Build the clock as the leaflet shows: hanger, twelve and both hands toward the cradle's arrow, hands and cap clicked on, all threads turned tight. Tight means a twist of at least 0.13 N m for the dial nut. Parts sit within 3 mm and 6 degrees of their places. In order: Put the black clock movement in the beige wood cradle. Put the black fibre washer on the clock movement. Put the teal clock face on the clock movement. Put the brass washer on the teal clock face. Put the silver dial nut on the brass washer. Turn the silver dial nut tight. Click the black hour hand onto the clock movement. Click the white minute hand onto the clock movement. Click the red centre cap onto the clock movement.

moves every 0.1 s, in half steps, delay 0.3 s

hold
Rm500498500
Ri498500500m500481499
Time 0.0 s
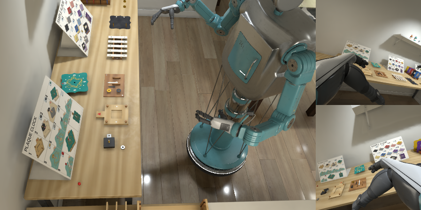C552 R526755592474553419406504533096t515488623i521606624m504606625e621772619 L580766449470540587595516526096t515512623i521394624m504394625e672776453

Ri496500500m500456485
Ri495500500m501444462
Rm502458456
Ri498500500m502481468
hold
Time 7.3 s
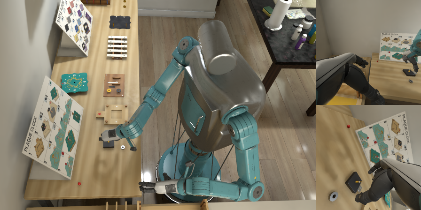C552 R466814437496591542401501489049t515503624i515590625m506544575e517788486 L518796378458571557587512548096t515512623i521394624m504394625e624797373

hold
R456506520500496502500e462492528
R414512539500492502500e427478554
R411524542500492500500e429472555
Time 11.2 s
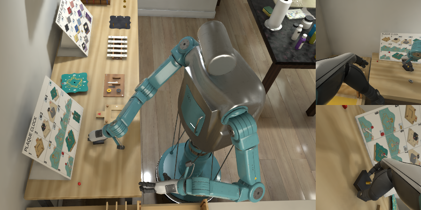C552 R448829445493591541401500483034t515511625i516577625m506544569e507786496 L518796378458571557587512548096t515512623i521394624m504394625e624797372

R507478496500494500500m500500497
R519456490500486500500
R544454480500470500500m500501498
R573470464500448500500
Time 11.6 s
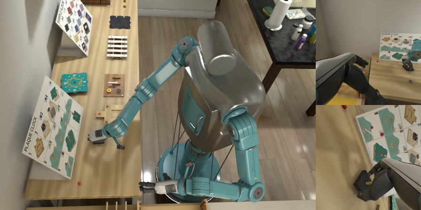C552 R448828445493591541401501483034t515511625i515577625m506544566e507786496 L518796378458571557587512548096t515512623i521394624m504394625e624797372

R591484456502436500500e511526540
R596488453502432500500e507520537
R595490455500430500500
R595492455500430500500
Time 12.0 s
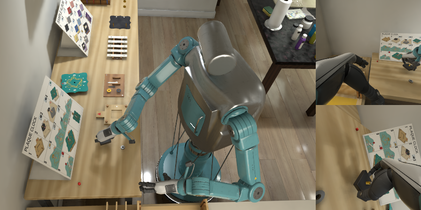C552 R459820439481591537411500455035t515511625i515577625m506545564e507789501 L518796378458571557587512548096t515512623i521394624m504394625e624797372

R595490455500432498500
R596490453500432498500
R593490455500430498500
R591490454500430500500
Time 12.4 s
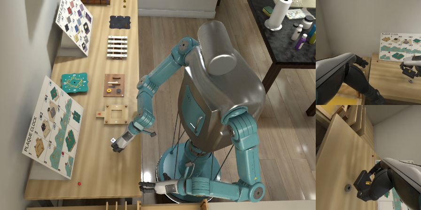C552 R479818429464590524444500417035t515511625i515577625m506545563e509793508 L518796378458571557587512548096t515512623i521394624m504394625e624797372

R591488454500430500500e485486494
R591488454500430498500
R582490460500436498500
R568492467500448498500
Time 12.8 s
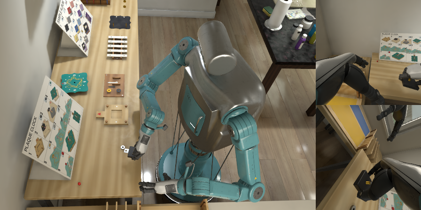C552 R499815419457590504492500400035t515511625i515577625m506545563e509793509 L518796378458571557587512548096t515512623i521394624m504394625e624797372

R545494476499466498500
R521496489499484498500
hold
R500500500
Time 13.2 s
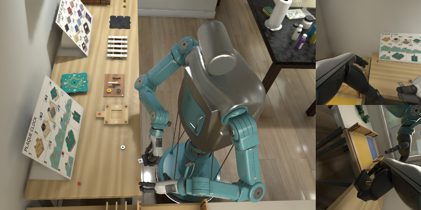C552 R515813411459590486534501406035t515511625i515577625m506545563e506790506 L518796378458571557587512548096t515512623i521394624m504394625e624797372

hold
B501497497
B504488489
B508475478
B512463467
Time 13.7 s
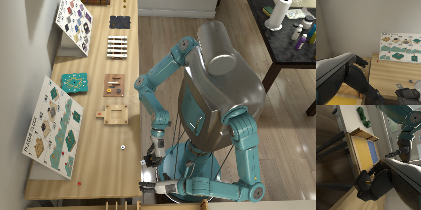C552 R517813410461591484538500407035t515511625i515577625m506545563e506789505 L518796378458571557587512548096t515512623i521394624m504394625e624797372

B515454458
B517447452
B518443449
B518443449
